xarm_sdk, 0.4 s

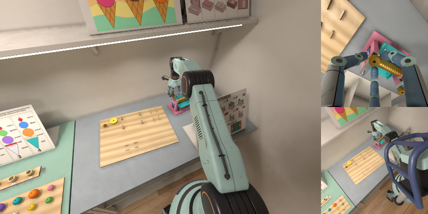R 656 -201 146, 1 0 -100, 11 -99 0, 34, tips 0 -25 146, 22 12 146, -22 13 146. Base. Camera 41 178 754, 63 -28 -72, -40 -91 0
arm.set_servo_cartesian([655.5, -201.0, 145.9, 179.9, -0.3, 6.6])
arm.set_gripper_position(201)
arm.move_thumb(0.0, -24.9, 146.4)
arm.move_index(21.5, 12.1, 146.5)
arm.move_middle(-21.6, 12.6, 146.1)
base.move(0.0, 0.0, 0.0)

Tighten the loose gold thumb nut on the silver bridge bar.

arm.set_servo_cartesian([655.6, -200.7, 145.9, 180.0, 0.2, 57.5])
arm.move_thumb(0.0, -25.0, 146.3)
arm.move_index(21.0, 12.1, 146.4)
arm.move_middle(-21.3, 12.3, 146.0)
